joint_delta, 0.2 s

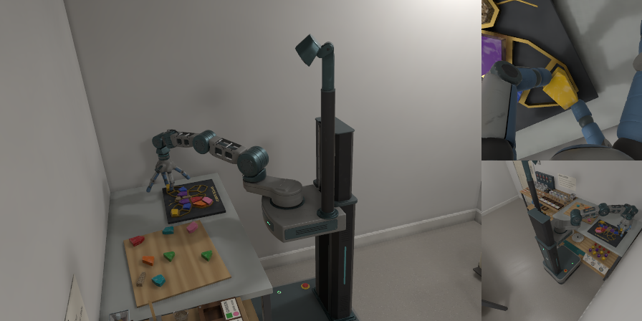R joints 46 -1 69 34 0 77 28, 567 -499 52, 0 0 -100, 30 -95 0, 44, tips 0 -31 157, 115 0 145, 0 32 158, -115 0 145. Torso joints 573. Base. Camera 544 1517 1042, -17 -90 -41, -97 22 -8

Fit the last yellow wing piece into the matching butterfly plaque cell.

R501499493528501479499485t500503499i500500500m500495498r500500500 B500500500
